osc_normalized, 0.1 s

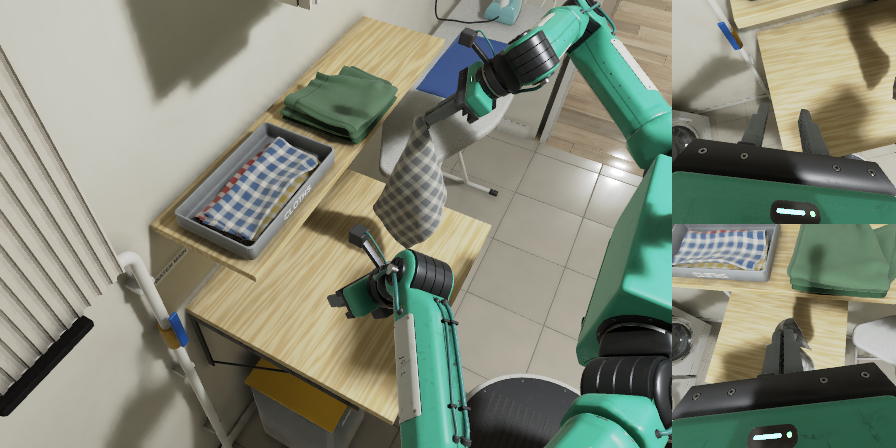R 537 -92 438, 67 22 -71, 30 -95 -1, 3. L 522 280 326, 61 -10 -79, -36 -92 -17, 38. Base. Camera 285 716 1110, 32 -55 -77, -87 -50 -1

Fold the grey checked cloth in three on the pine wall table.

[-0.001, 0.004, 0.007, 0.053, 0.023, -0.065, 0.93, -0.002, -0.004, -0.008, -0.007, -0.009, -0.025, 0.32, 0.000, 0.000, 0.000]
